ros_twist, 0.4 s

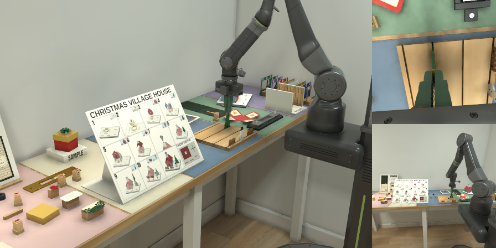R 448 101 948, 0 0 -100, -100 -2 0, 2. Base. Camera -585 1718 1580, 58 -74 -34, -78 -62 2

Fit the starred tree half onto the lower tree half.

twist: {linear: {x: 0.001, y: -0.002, z: 0.050}, angular: {x: 0.00, y: 0.00, z: 0.02}}
gripper: {position: 0.000}
cmd_vel: {linear: {x: 0.000, y: 0.000}, angular: {z: 0.000}}
